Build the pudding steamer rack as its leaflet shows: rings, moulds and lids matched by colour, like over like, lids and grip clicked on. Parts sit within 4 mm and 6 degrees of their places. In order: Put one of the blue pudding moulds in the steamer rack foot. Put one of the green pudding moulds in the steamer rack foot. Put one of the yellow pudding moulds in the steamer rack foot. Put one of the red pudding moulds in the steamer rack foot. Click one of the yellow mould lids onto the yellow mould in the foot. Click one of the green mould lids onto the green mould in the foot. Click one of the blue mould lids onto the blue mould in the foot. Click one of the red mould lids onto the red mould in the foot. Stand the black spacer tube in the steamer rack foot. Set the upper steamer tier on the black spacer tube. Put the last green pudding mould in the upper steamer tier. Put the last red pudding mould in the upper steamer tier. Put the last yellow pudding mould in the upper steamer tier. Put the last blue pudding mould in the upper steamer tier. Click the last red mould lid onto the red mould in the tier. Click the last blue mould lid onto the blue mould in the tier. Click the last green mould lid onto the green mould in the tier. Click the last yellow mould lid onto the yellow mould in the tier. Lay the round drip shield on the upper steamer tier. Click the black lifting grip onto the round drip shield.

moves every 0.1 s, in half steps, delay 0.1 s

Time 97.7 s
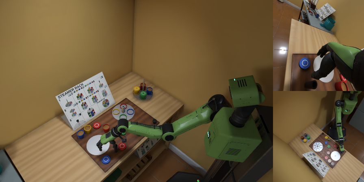C543 R462787422500600500402500481068t515505624i524589625m506588625r490540566e558750430

R485542459500492500500
R487538465500492500500
R494526477
R497512490
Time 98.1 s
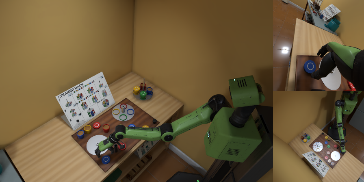C543 R460795415500600500403500475068t515505624i524589625m506588625r490540566e555747428

R499502496
hold
hold
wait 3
R500520500
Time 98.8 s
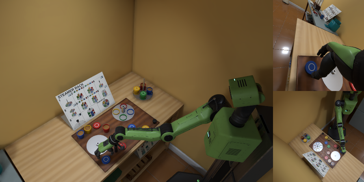C543 R460796414500600500403500475068t515505624i524589625m506588625r490540566e555747427

R500540500
R500554500500502500500
R500554500
R501546502500502500500
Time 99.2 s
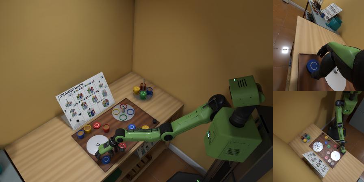C543 R459803414500600500403500476068t515505624i524589625m506588625r490540566e554746428

R501530502500502500500
R500514500
hold
Rm500501500
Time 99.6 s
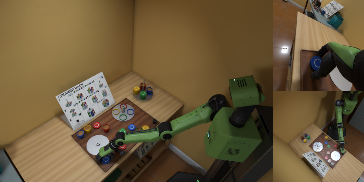C543 R460810414500600500403500477068t515505624i524589625m506588625r490540566e553744429

Rt500505500i500496500m500496500
Rt500513500i500488500m500488500
Ri500488500
Rt500511500i500488500m500488500
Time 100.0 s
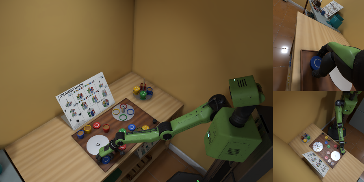C543 R460810414500600500403500477055t515512624i524582626m506582625r490540566e553744429

Rt500503500i499500500m500499500
Rt501511499i499498500m500497499r500500498
Rt502519498i499495499m500495498r500500497
Rt501519497i499493499m500493498r500500497
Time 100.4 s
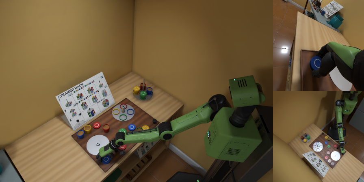C543 R460810414500600500403500477054t515512625i524580626m506581625r490540565e553745429

Rt501519497i499491499m500490498r500500497
Rr500500497
Rr500500497
Rr500500497
hold
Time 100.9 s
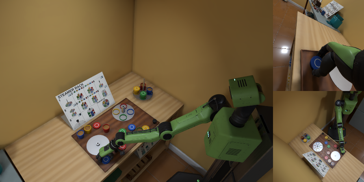C543 R460810414500600500403500477052t515513624i524581626m506581625r490540561e553745429

Rr500501497
hold
R498494501
R498482501t500518497r500501499
